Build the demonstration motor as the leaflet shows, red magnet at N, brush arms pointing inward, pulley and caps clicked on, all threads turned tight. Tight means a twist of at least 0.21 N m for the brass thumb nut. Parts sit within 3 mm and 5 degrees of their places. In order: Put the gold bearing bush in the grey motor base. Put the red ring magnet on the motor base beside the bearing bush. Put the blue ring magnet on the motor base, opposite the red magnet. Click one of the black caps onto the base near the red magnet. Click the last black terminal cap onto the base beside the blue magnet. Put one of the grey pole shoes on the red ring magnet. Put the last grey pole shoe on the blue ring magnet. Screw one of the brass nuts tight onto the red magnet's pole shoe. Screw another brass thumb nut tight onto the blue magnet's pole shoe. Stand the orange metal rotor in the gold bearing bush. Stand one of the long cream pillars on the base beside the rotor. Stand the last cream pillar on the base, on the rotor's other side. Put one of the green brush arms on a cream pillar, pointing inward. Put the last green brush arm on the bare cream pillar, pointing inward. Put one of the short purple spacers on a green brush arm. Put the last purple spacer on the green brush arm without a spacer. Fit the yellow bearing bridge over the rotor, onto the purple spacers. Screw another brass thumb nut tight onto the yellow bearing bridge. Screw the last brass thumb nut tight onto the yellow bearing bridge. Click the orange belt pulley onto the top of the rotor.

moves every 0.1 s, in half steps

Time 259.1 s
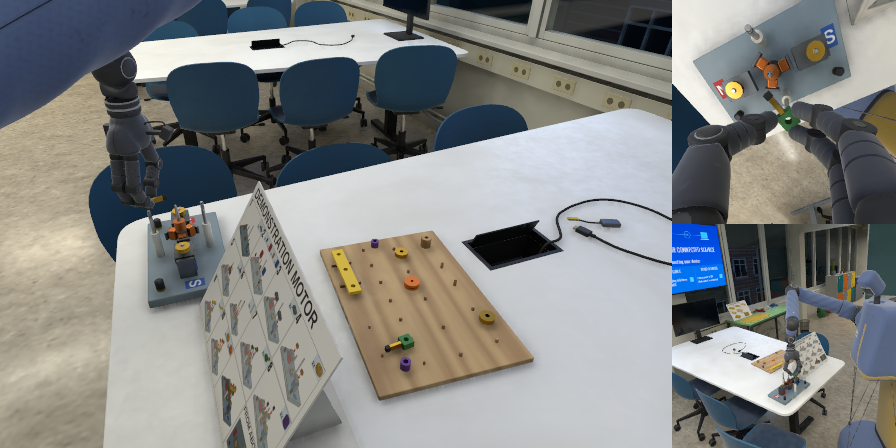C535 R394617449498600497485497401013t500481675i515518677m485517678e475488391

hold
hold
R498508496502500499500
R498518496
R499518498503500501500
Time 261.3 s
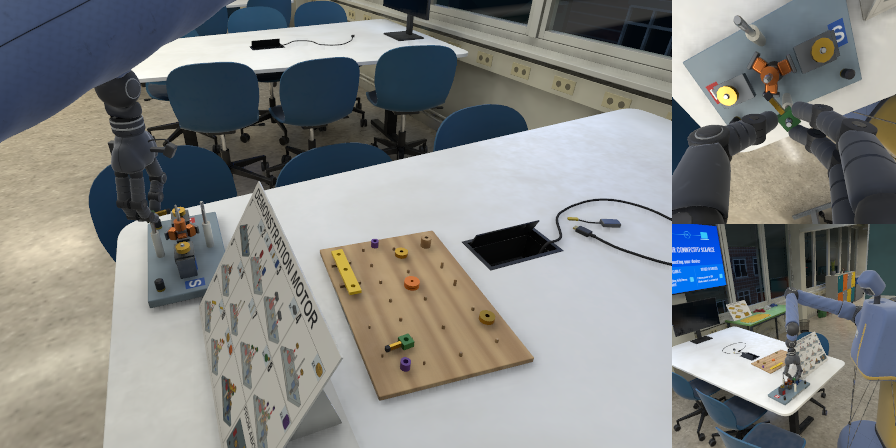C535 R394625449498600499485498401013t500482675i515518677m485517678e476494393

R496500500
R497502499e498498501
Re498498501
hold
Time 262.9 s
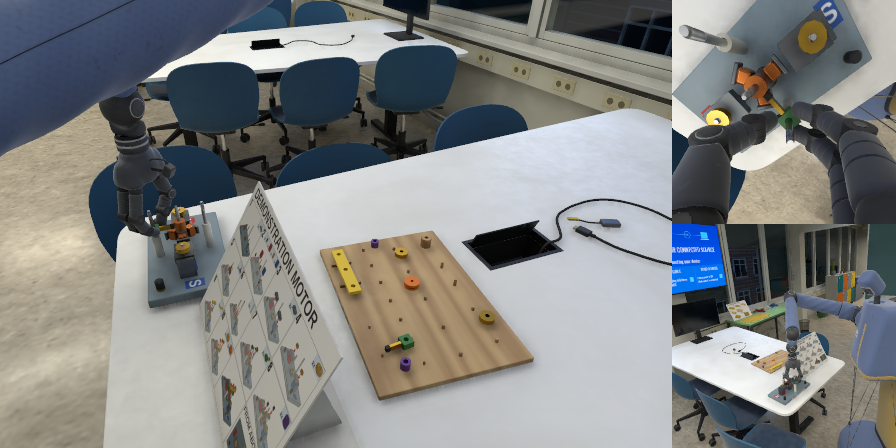C535 R394634449499600500460499408015t500481676i515519677m485518678e476501396

Rt500498500i500502500m500502500
Rt500497500i500503500m500503500
Rt500496500i500504500m500504500
Rt500494500i500506500m500507500
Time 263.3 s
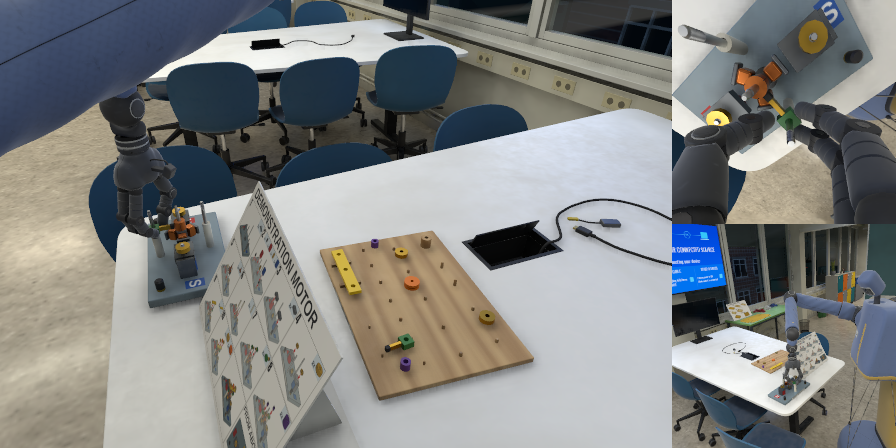C535 R394635449499600500460499408023t500477676i515522677m485521678e476501396

Rm500507500
Rm500504500
hold
Ri500500501
Rt500500501
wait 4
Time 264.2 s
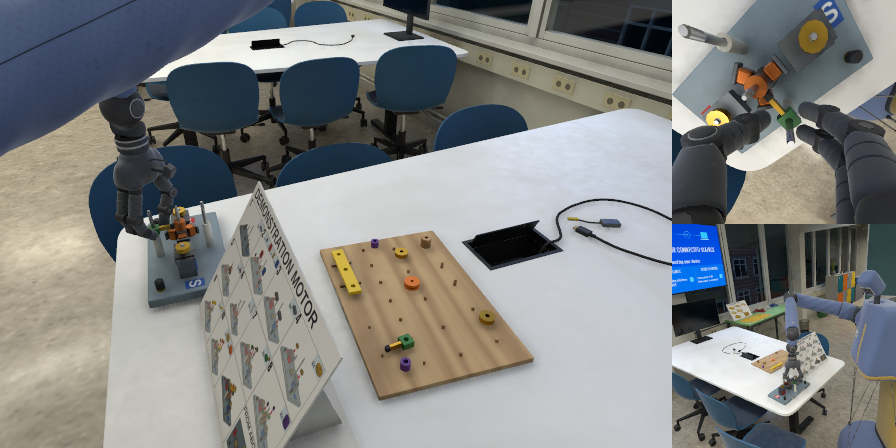C535 R394634449499600500460499408031t500473677i515526678m485527678e476501396

R497478499
R499456498500498500500
R504432500500492500500
R514420502499486498500
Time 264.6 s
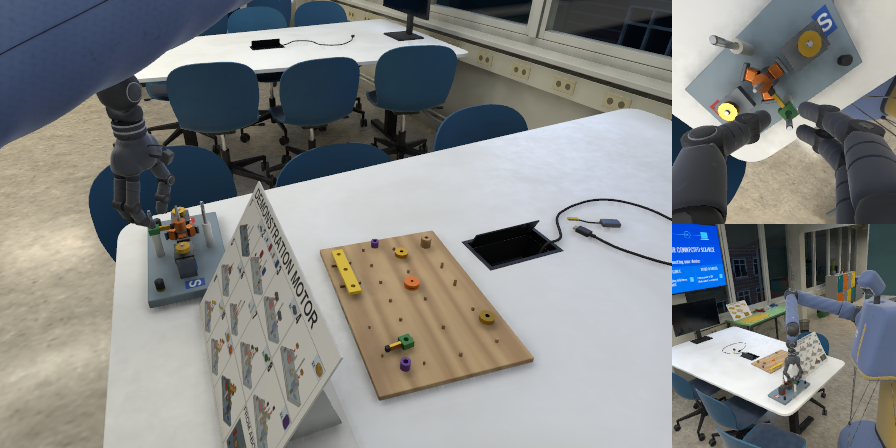C535 R395625449499600500464499407031t500473677i515526678m485527678e477496393

R534410511499478498500
R555414514497470499500e520444451
R579426514498468501500e528450441
R594444512498468501500e535462438
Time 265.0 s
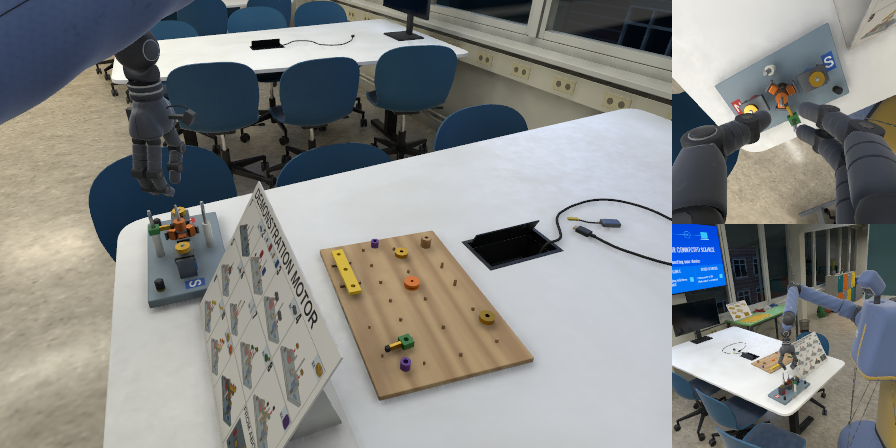C535 R409608451499600499484499401031t500473677i515526678m485527678e481484383

R605464509499470498500
R610478505499470498500
R609494498499470498500
R609500494499470498500e535500451
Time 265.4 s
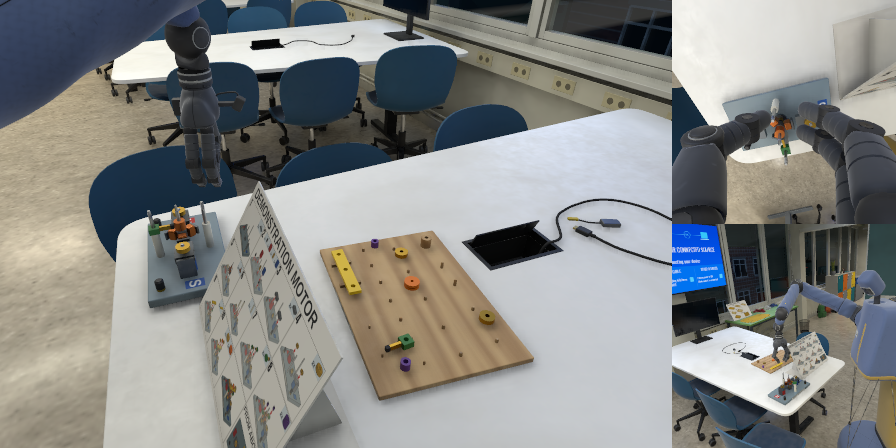C535 R432605452499600498506498400031t500473677i515526678m485527678e489481370

R611508487499472498500e536500448
R610514480499472498500e538506448
R608522472501472497500e539514447
R604524468501472497500e538516448
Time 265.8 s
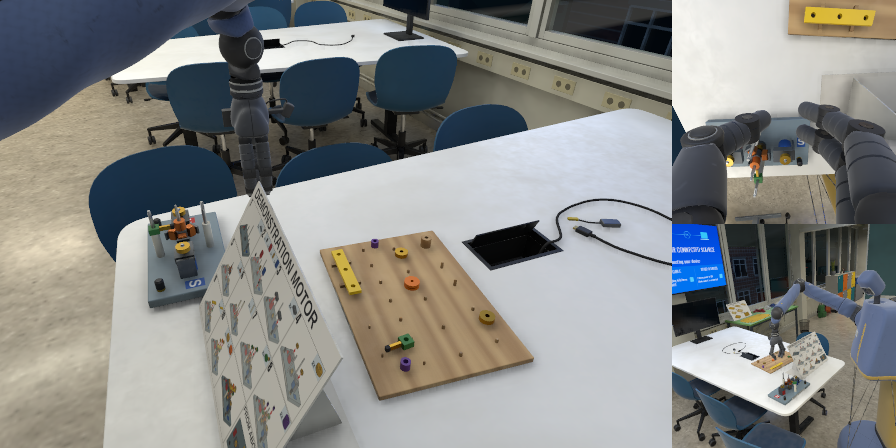C535 R453608448499600498524498403031t500473677i515526678m485527678e497481359

R600528463499472498500e535514447
R598530459499472498500
R595532452501472497500
R592532447501472497500e550552435
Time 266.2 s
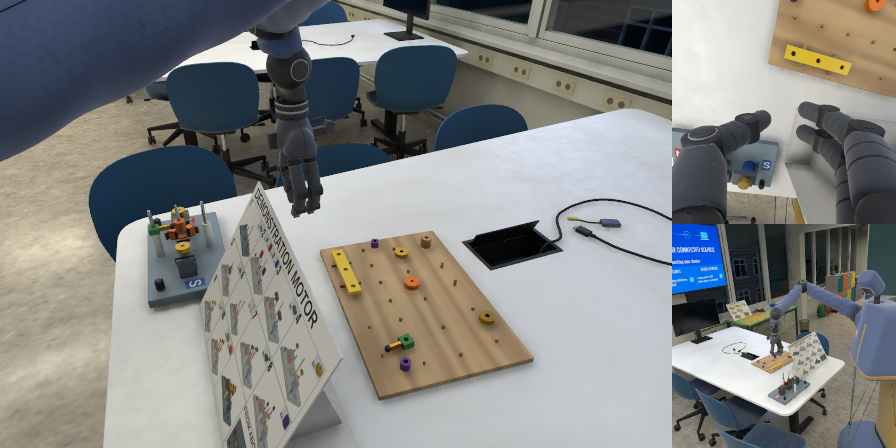C535 R476616438500600498546498411031t500473677i515526678m485527678e504485346

R591536439499472498500e550556431
R587540436499472498500
R580538435498472496500e538546430
R576536430500472496500e540558424
